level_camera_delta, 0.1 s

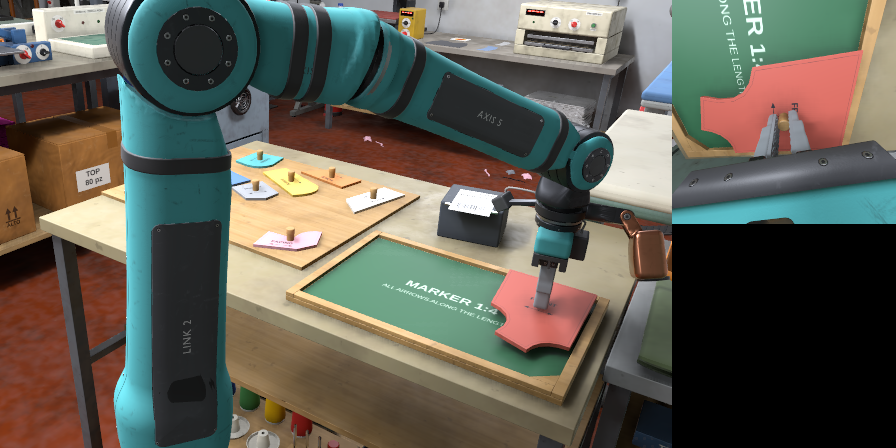R 334 476 825, 0 100 0, 38 0 93, 15. Camera 1322, 2 41 91, 100 -5 0

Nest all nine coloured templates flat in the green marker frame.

R500506501500500500486
